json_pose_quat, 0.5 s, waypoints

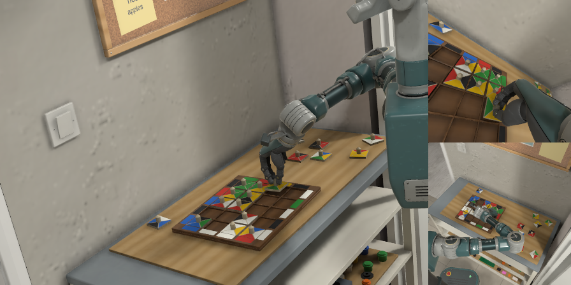R 436 -305 888, -1 0 -100, 80 -59 -1, 5, tips 15 38 125, 25 57 126, 6 58 125, -10 42 58, -22 41 52. Base. Camera 43 1323 1691, 30 -88 -37, -95 -26 -16
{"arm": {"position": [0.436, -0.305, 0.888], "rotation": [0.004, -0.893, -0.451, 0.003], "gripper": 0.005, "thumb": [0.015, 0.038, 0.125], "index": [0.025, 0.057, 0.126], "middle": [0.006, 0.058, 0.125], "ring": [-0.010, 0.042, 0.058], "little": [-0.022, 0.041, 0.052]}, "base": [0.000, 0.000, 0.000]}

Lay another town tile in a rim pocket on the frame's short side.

{"arm": {"position": [0.437, -0.306, 0.878], "rotation": [0.002, -0.885, -0.465, 0.000], "gripper": 0.000, "thumb": [0.017, 0.047, 0.123], "index": [0.023, 0.052, 0.124], "middle": [0.006, 0.055, 0.124], "ring": [-0.011, 0.042, 0.057], "little": [-0.021, 0.041, 0.052]}, "base": [-0.001, 0.000, 0.000]}
